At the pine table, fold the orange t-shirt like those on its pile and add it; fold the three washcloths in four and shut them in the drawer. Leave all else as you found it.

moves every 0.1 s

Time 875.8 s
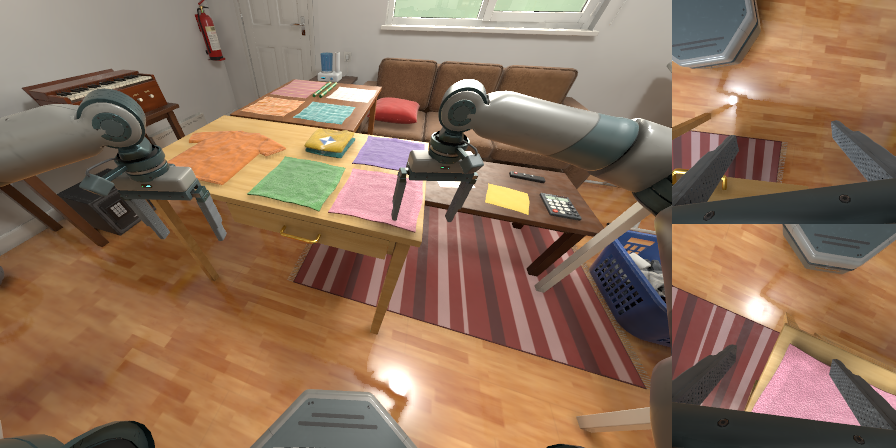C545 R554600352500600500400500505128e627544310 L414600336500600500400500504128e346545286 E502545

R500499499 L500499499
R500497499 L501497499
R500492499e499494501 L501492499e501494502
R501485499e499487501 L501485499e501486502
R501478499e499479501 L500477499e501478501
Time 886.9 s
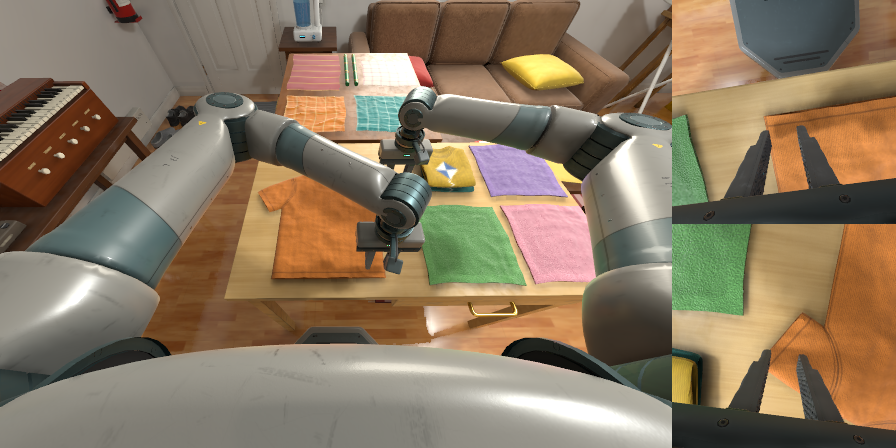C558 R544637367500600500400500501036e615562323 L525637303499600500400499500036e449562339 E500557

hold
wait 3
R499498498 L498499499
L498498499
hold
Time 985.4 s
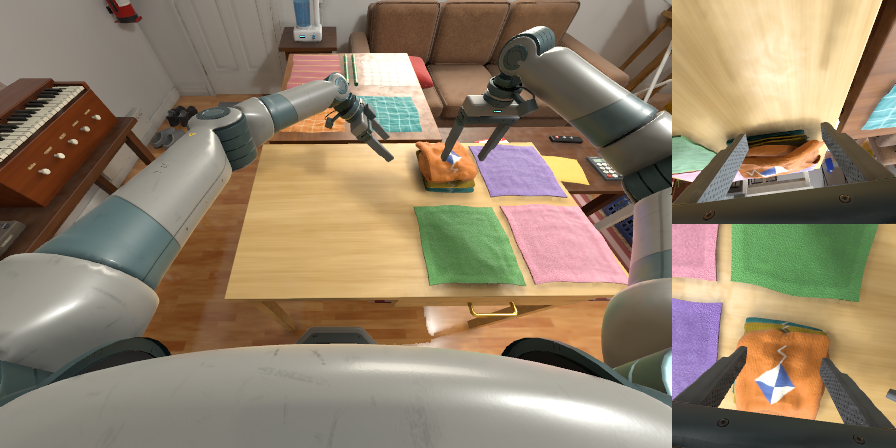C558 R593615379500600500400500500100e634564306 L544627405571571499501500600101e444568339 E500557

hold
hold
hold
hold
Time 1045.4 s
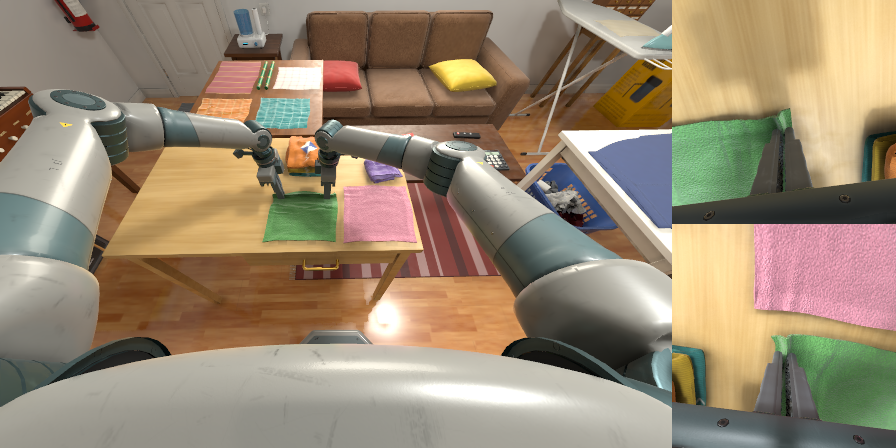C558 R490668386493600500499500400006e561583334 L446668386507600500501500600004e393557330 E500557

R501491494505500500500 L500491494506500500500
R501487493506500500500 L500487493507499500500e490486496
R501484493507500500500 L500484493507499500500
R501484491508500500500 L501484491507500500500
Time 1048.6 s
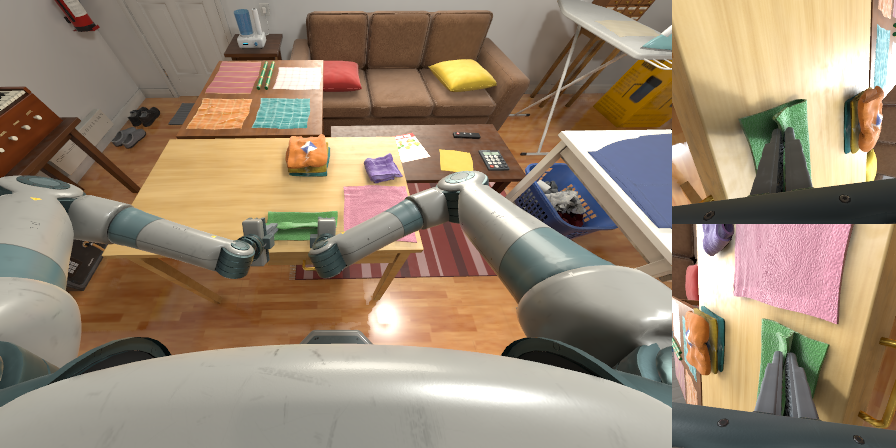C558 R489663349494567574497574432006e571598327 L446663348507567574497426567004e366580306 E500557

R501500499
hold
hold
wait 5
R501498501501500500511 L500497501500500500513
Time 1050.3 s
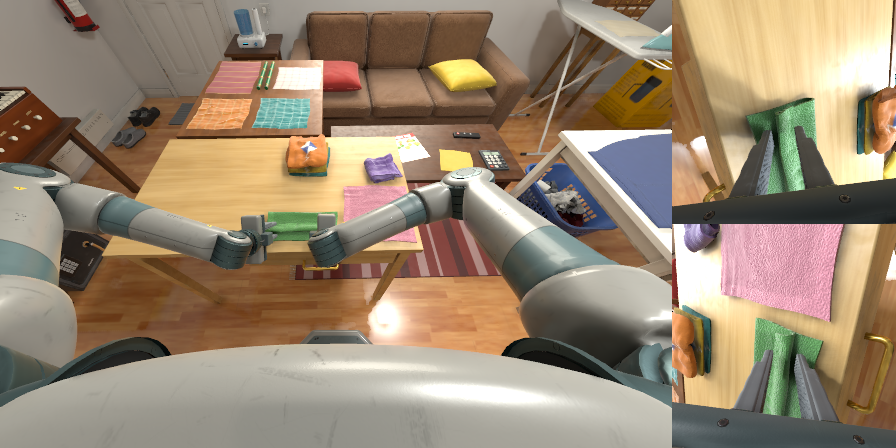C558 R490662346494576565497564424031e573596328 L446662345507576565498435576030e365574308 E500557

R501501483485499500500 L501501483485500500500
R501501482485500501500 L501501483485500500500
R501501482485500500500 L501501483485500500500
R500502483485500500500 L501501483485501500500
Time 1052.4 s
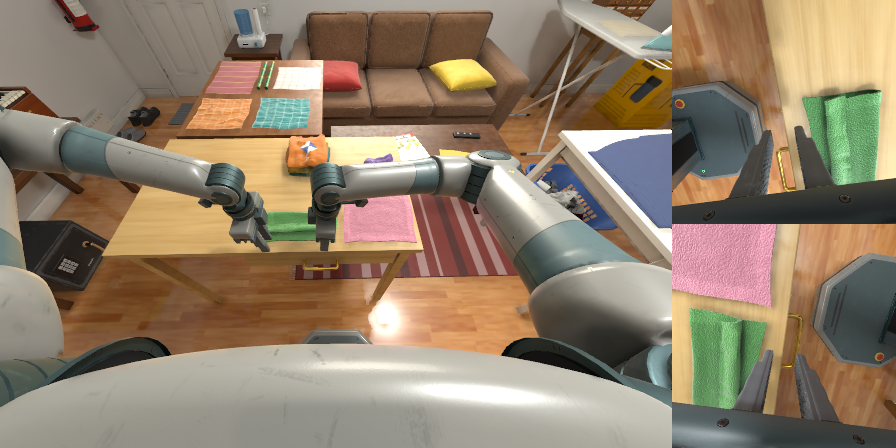C558 R489654328492600500500500400031e579587331 L446654327507600500500500600030e367546314 E500557

R501500505499500500497 L501500506500500500497
R501502517498500499500 L501502518499500501500
R500503530497500499496 L502503530497500501497
R500504538496500499500 L502504538497501501500
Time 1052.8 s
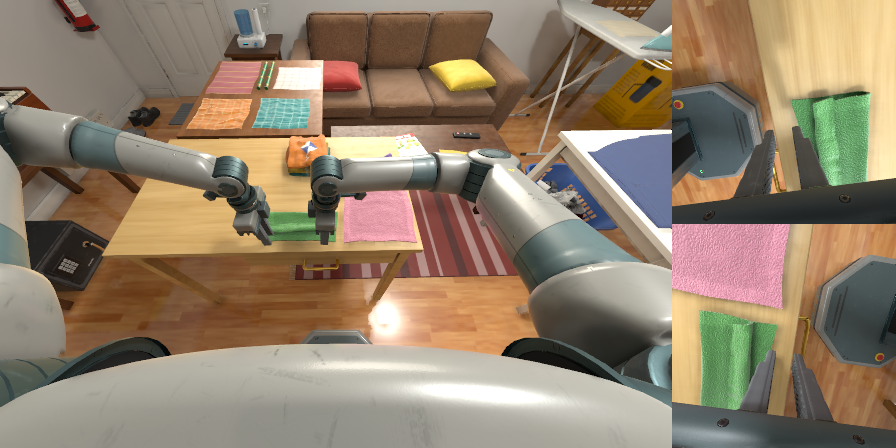C557 R489655335493600498500498400024e578586332 L446655334506600498500502600024e369546316 E500557

R500505541496500499497 L502505541496500501497e518497515
R500505540497500499500 L501505540497500501500
R500504537497500500497 L501504538497500501496
R501504534497500500500 L501505534497500501500
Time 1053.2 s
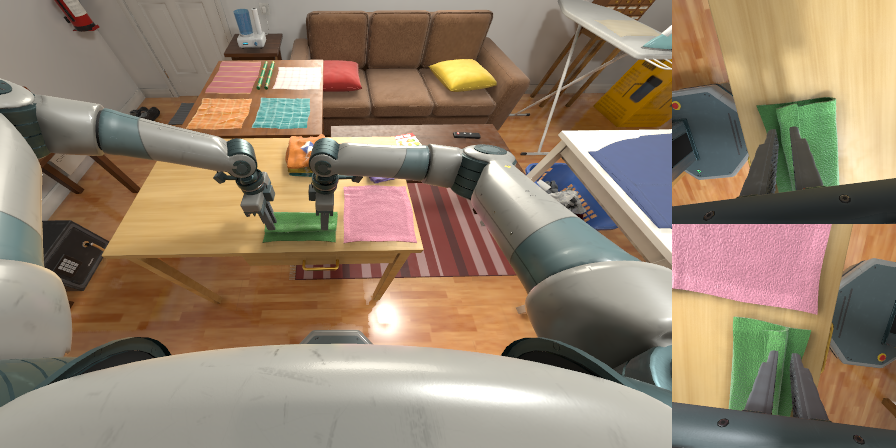C558 R489657346495600493500493400018e575584333 L446657346506600493500507600017e376546320 E500557

R501505529497500500497 L502505529497500501497
R500506524497500499500 L501506524497500501500
R500507518497500499500 L501507519497500501500
R501508514497500499500 L501507514497500501500
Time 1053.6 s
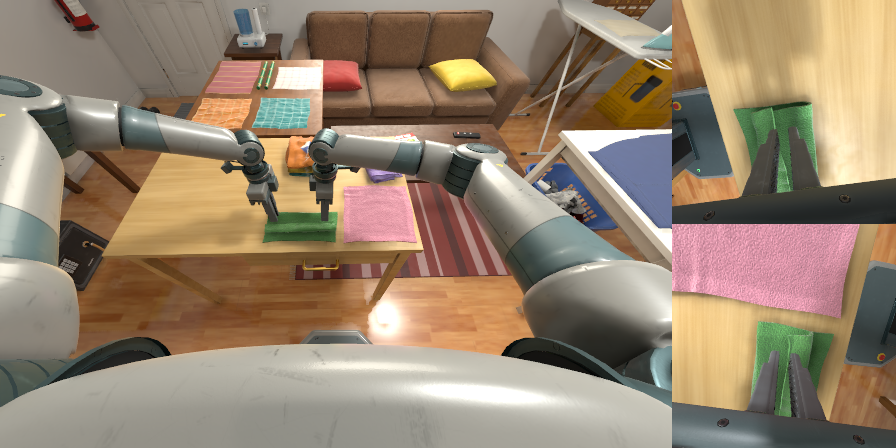C558 R489659356496599488500488401015e571584333 L446660356504599488500512599014e381548324 E500557

R501509509 L501508510
R501509506 L501509506499501501500
R501510504 L501510504
R501510502 L501511502
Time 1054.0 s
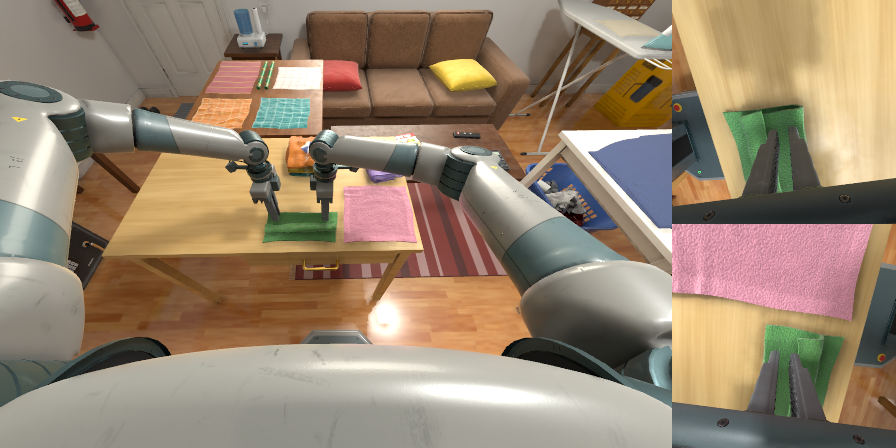C558 R489663359496599487500487401015e569585333 L446663358504599487501513599014e384551325 E500557

R501511500 L501511500e507506504
R500510499e496504499 L501510499
R501508499500500500500e496502500 L501507499
R501504499500500500497 L500505499
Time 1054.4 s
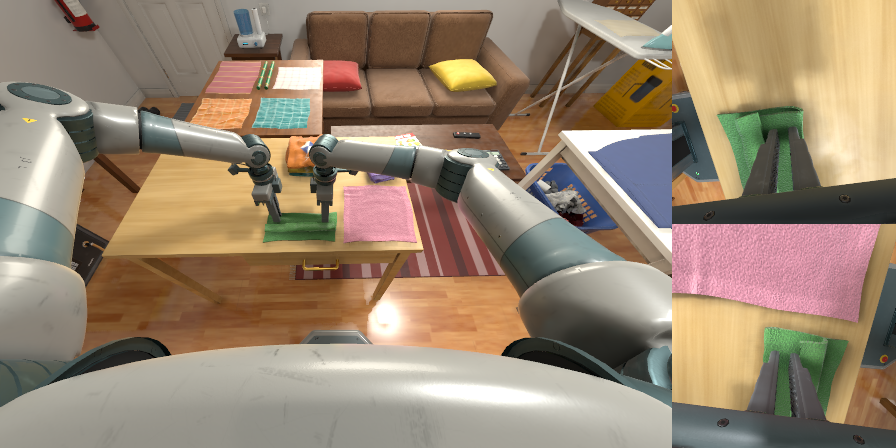C558 R489666359496599487500487401014e568587333 L447666359504599487501513599014e385552327 E500557

R501502498501500500508 L499504498501499500508
R501501496503500500500 L498502496503499501500
R501501494505500500515 L498502493504499501517
R501500493505500500500 L499501491504500500500
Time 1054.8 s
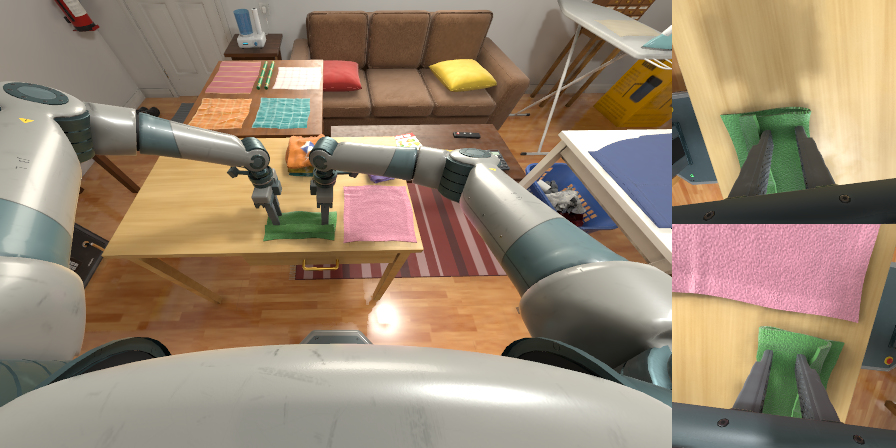C558 R489666358496599491500491400032e569586333 L446666358504600491501509600031e384552326 E500557

R501501492504500500509 L500501491504500500509
R501501492 L500501491
R501501492502500500509 L500501491502500501509
R501501492 L499501491
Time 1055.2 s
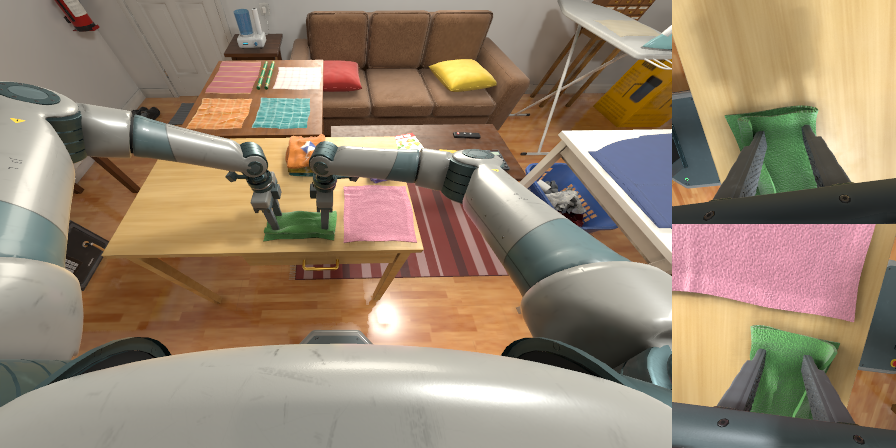C558 R489666356496600494500494400050e571587332 L447666356504600495501505600050e383551325 E500557

R502501492501500499509 L499501491501500500509
R501500491501501499500 L499500491501500500500
R501500491501501500508 L499501492501499500509
R501501491 L500501491
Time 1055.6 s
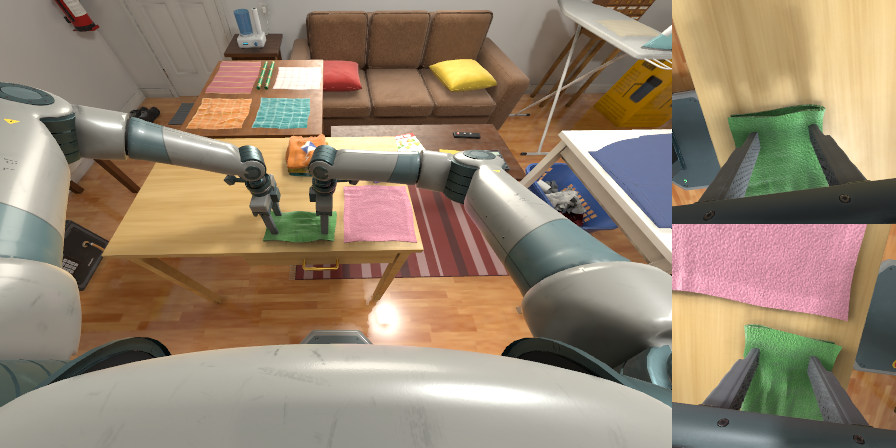C558 R489666354496600496500496400067e572587332 L446666354504600497501503600068e381551324 E500557

R502501492500500500509 L500501491500500500509
R502501492 L500500491500500500500
R502500492500500500509 L500500491500500500509
R501500492 L500501491
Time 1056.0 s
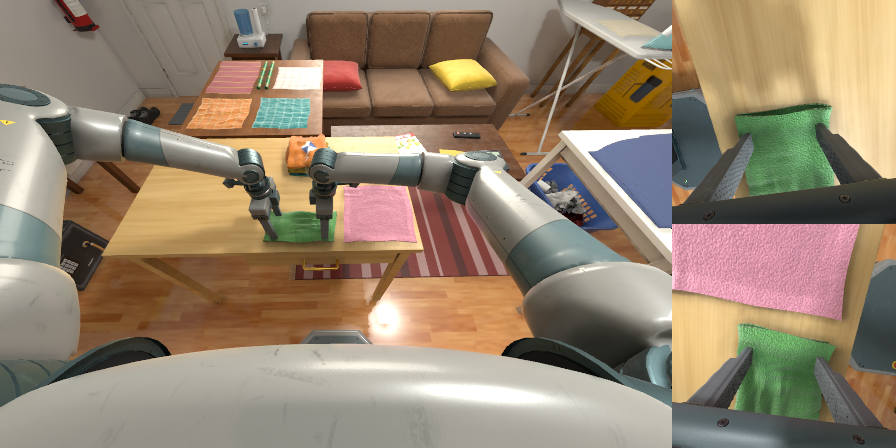C558 R489666352496600497500497400085e573588332 L446666351504600497501503600086e380551323 E500557

R501501492500500500509 L500501492500500501508
R501501492 L499501491
R501500493 L499500492
hold
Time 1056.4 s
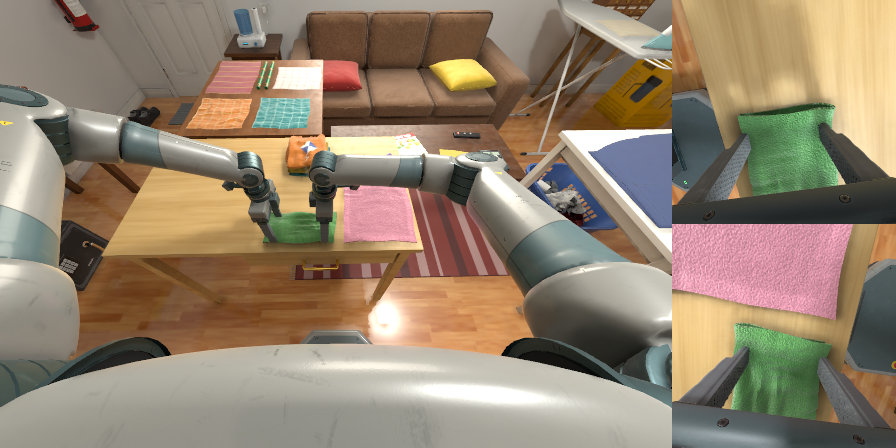C558 R489666350496600497500497400094e573588331 L446666349504600498501502600094e379551323 E500557

R501498497 L500498496
R501493498 L500493498
R501487498500501500500 L500487498
R501482498 L500482499
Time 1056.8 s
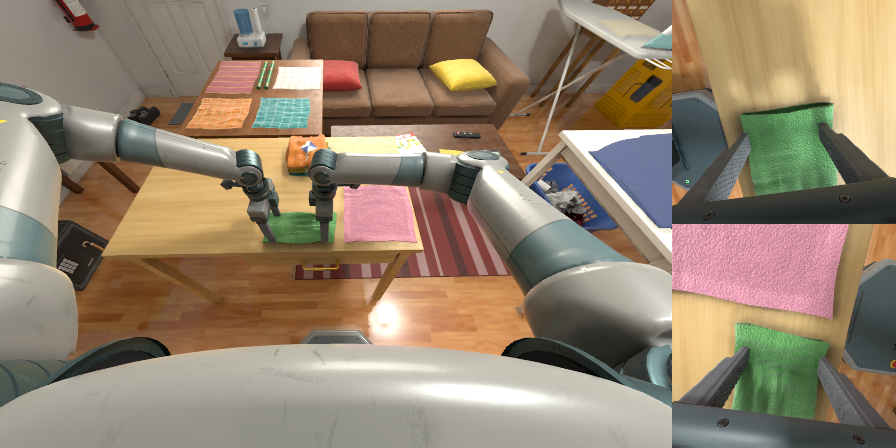C558 R489664349496600497500497400094e574587332 L446664349503600497501503600094e379550322 E500557

R501479498 L501478499
R501478499 L501477499e499486499
R501479499 L501479499e499487499
R501481500e500488504 L501481499e499488498
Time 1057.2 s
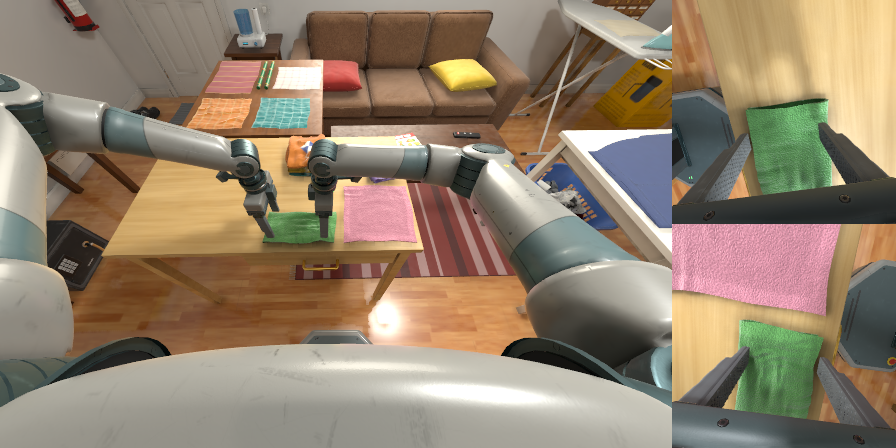C558 R489658349496600497499497400094e575584333 L446657349503600497501503600094e378545322 E500557

R501486499 L500486498e499493499
R501491499 Le500494500
R501496499
L501499499
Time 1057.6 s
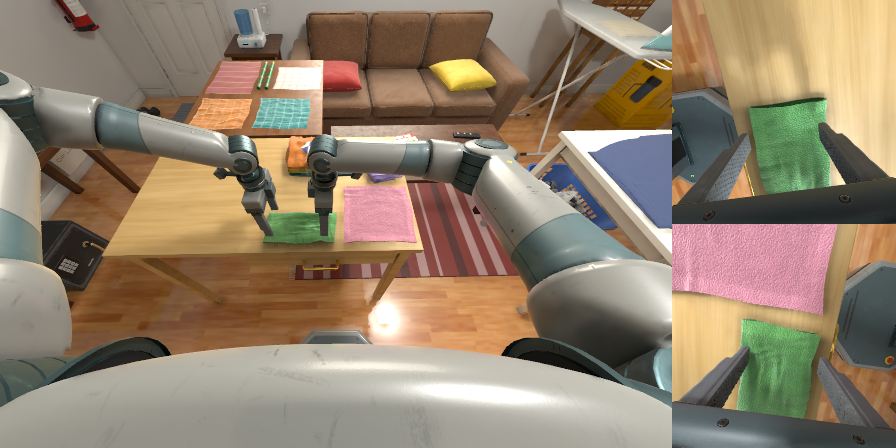C558 R489655349496600497499497400094e575582334 L446655349503600497501503600094e377543321 E500557

hold
hold
R508498501500500500495
R516496504500500500490
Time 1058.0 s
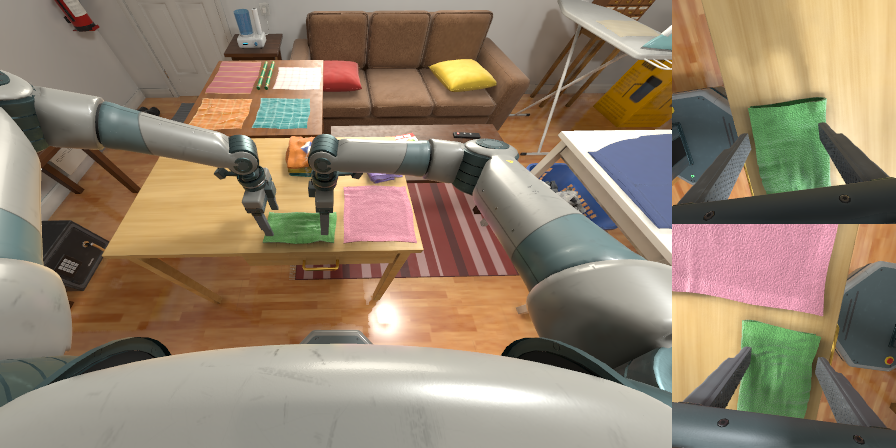C558 R490655349496600497499497400089e575581334 L446655349503600497501503600094e377543321 E500557

R524495507
R529495509501500500495 L502499499500499500497
R532495511 L509498499501493500500
R535495514501500501494 L517497499501487501496
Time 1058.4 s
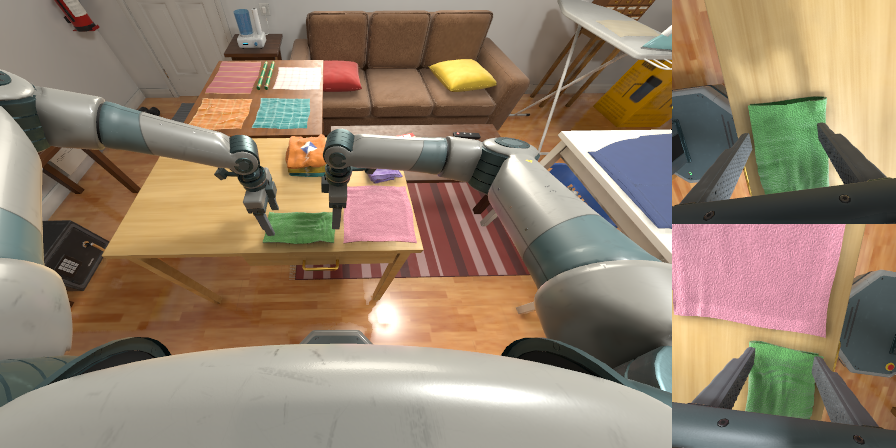C558 R500653353496600498499498400073e583580332 L448655349504600498496502600087e377543321 E500557

R538495516 L524496499501482502500
R541495517500500501495 L528496499501480502496
R543496519 L531496499501480502500
R544496522500500500495 L533496499501480501497
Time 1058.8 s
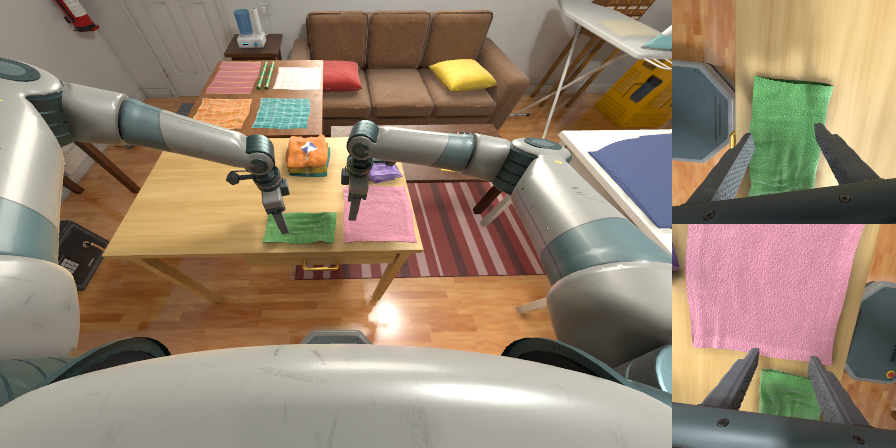C558 R513652359495600498499498400063e594578330 L457654349502600499473501596080e384544326 E500557

R545496524501500501500 L533497499501480501500
R545497525501500501494 L533497500501480501496e532501516
R546498526 L534498500501480502500
R545499528501500500495 L534499500501480502497
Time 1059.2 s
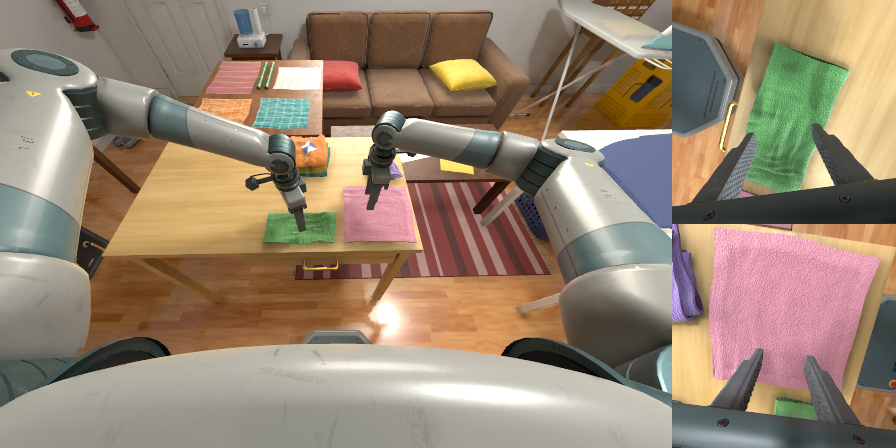C558 R529651368494600499499499400052e604576326 L468653349500600500451499587073e394544331 E500557

R545499529e518492493 L532500499501480501500
R543500529501500500495e515493494 L530501499501480501496
R541500529e512494495 L528502499501480501500
R538501528501500501495e508496497 L526503500501480501496
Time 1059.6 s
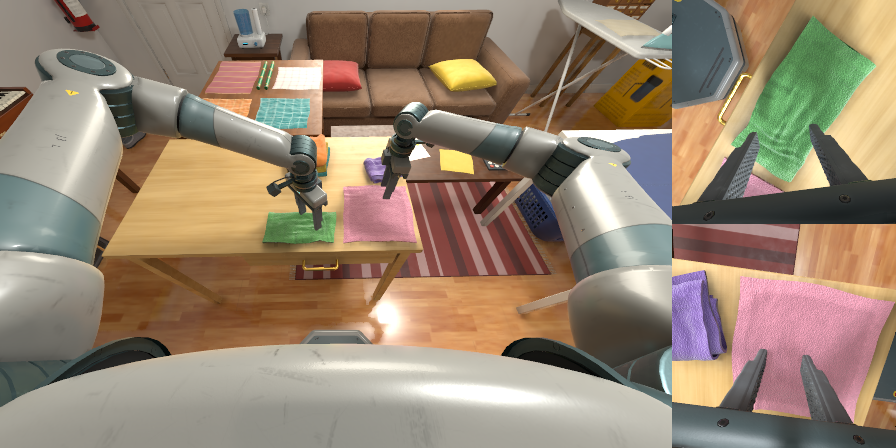C558 R544651379493600499500499400042e610573323 L478653349498600501432498573065e405546335 E500557

R536501527e505498498 L523504499501480502500
R533501525501500501494 L521505499501480502497
R529501523 L519507499501480501500
R525501519 L516508499501480501500
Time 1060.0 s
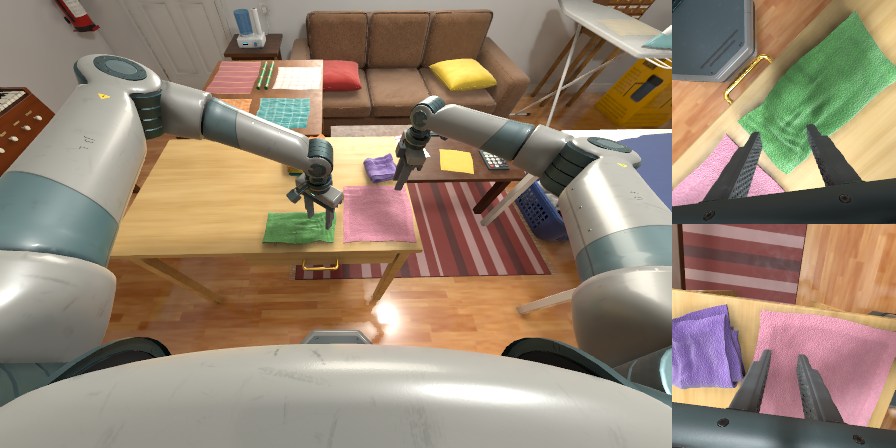C558 R555652388492600500500500400036e613572322 L486656349495600501416495554062e413548338 E500557

R516500513 L513509500501480501500
L510509500501480501500
L508510499502480501500
L506510499502480502500e513509502
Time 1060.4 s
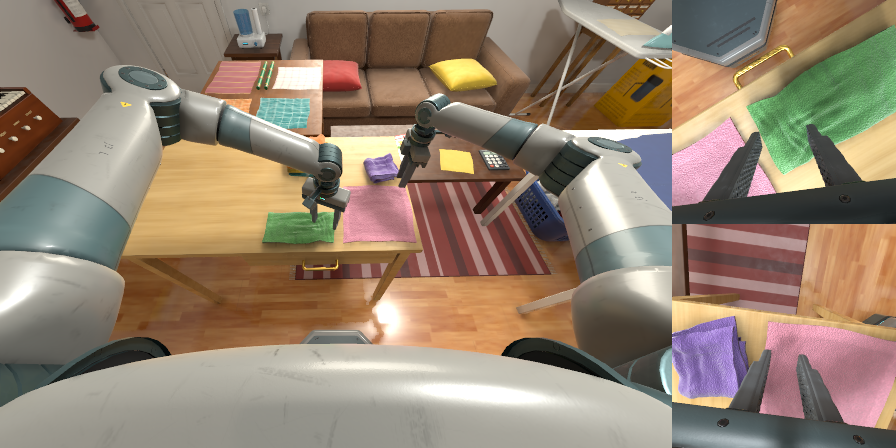C558 R558652390492600500500500400036e613572322 L489659349493600501406493533062e418552339 E500557

L504511499501480502500e514509502
L503511500501480502500
L502512499501480501500
L501511499501482501500
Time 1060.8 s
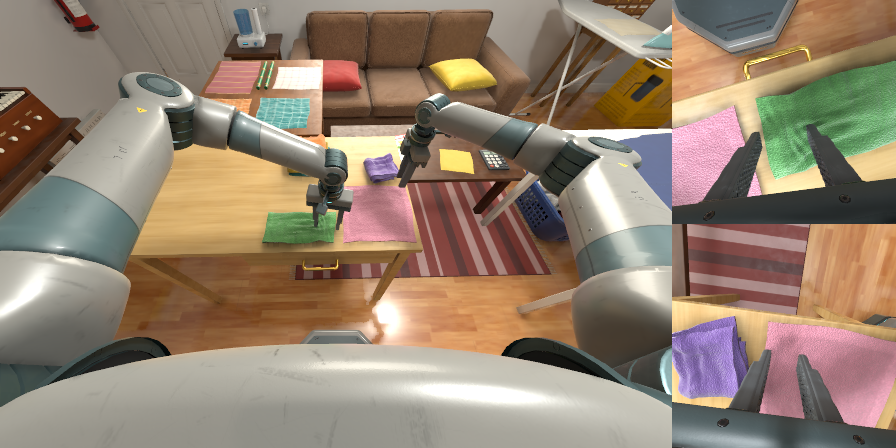C558 R558652390492600500500500400036e613572322 L491663349491600500401491509062e422555339 E500557

L500511499501487501500
L500510499
L500509499
L499508499
